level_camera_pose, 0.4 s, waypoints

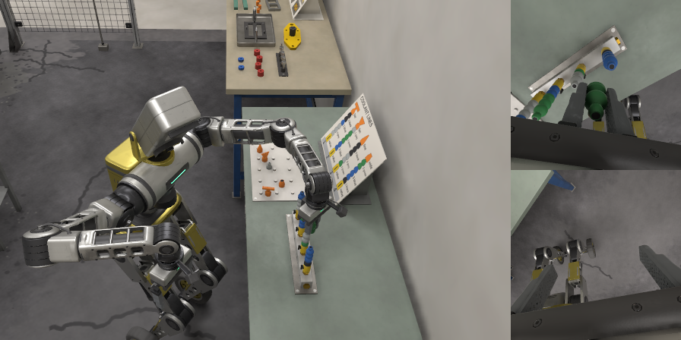R -177 1099 677, 0 100 0, -50 0 -86, 110. L 221 1175 949, 0 100 1, -70 1 -71, 25. Base. Camera 2193, 2 70 72, 100 -3 0
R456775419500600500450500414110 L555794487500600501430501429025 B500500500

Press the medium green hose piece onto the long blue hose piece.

L556802480501600500430501429000
